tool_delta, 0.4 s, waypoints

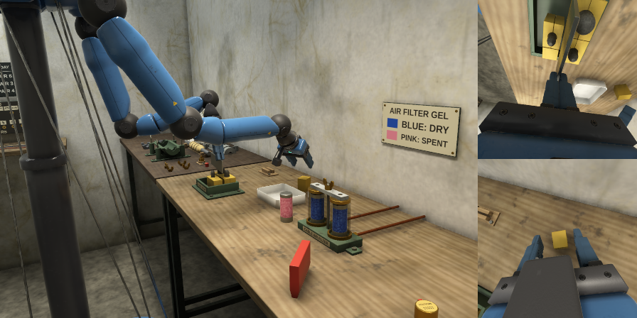R 217 340 1333, 41 72 56, 80 0 -60, 56. L -86 311 1361, 15 94 -31, 91 -1 41, 5. Base. Camera 451, -1 23 97, 100 5 0

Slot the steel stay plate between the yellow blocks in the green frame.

R499499501500500500500 L505500512500500500495 B500500500
